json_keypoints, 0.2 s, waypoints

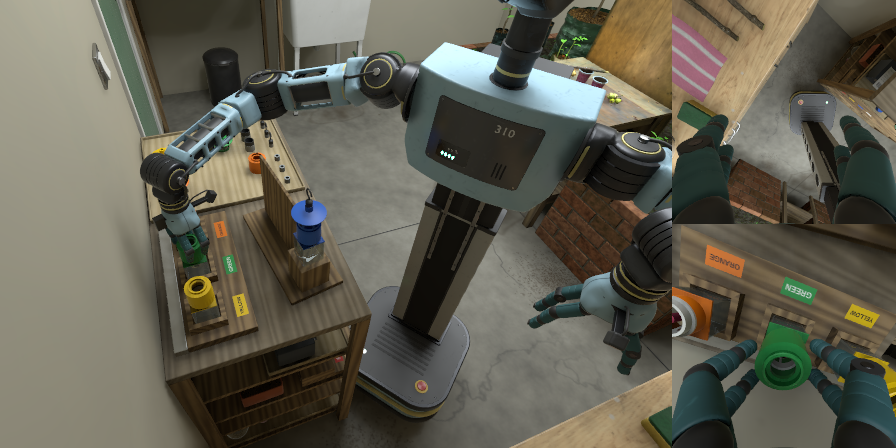R 469 -495 957, 0 0 -100, 27 96 0, 54, tips 18 -35 131, 19 35 131, -19 35 131, -19 -35 131. L 341 277 1153, 0 0 -100, 0 -100 0, 112, tips 19 66 131, 19 -66 131, -19 -66 131, -19 66 131. Base. Camera 812 89 1708, -59 -33 -74, -54 84 5
{"right": {"points": [468.9, -495.5, 1076.9, 458.9, -530.7, 956.9, 478.5, -459.7, 957.0], "thumb": [18.5, -35.3, 130.7], "index": [18.6, 34.6, 131.0], "middle": [-18.6, 34.6, 131.0], "ring": [-18.6, -34.5, 130.7]}, "left": {"points": [341.5, 277.2, 1272.9, 341.2, 211.5, 1152.8, 341.2, 343.2, 1153.0], "thumb": [18.6, 66.1, 131.0], "index": [18.6, -66.1, 131.0], "middle": [-18.6, -66.1, 131.0], "ring": [-18.6, 66.1, 131.0]}, "base": [0.0, 0.0, 0.000]}

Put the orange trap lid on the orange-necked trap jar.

{"right": {"points": [465.4, -497.6, 1111.1, 455.5, -532.5, 991.1, 474.8, -462.3, 991.1], "thumb": [18.4, -35.2, 130.8], "index": [18.6, 34.3, 131.4], "middle": [-18.6, 34.4, 131.4], "ring": [-18.6, -34.4, 130.7]}, "left": {"points": [341.5, 277.3, 1272.9, 341.2, 211.7, 1152.8, 341.2, 343.4, 1153.0]}, "base": [0.1, 0.0, 0.000]}
